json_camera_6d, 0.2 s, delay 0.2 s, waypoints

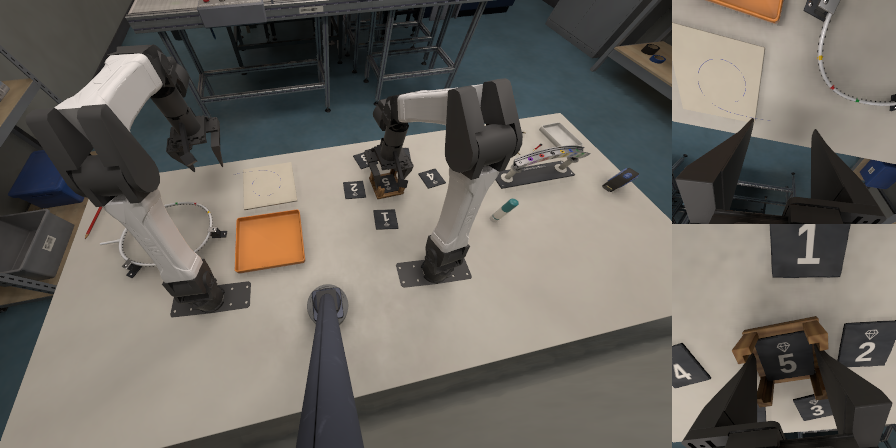R 172 -130 753, 0 48 88, -97 21 -11, 75. L -363 -164 649, 0 44 90, -97 21 -10, 75. Camera 627, 0 -48 -88
{"right": {"position": [0.172, -0.130, 0.753], "rotation": [0.240, 0.854, -0.462, -0.971, 0.212, -0.114], "gripper": 0.075}, "left": {"position": [-0.363, -0.164, 0.649], "rotation": [0.233, 0.875, -0.425, -0.972, 0.210, -0.101], "gripper": 0.075}}

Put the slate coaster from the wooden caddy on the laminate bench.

{"right": {"position": [0.172, -0.127, 0.756], "rotation": [0.240, 0.854, -0.462, -0.971, 0.212, -0.114], "gripper": 0.075}, "left": {"position": [-0.363, -0.164, 0.649], "rotation": [0.233, 0.875, -0.425, -0.972, 0.210, -0.101], "gripper": 0.075}}
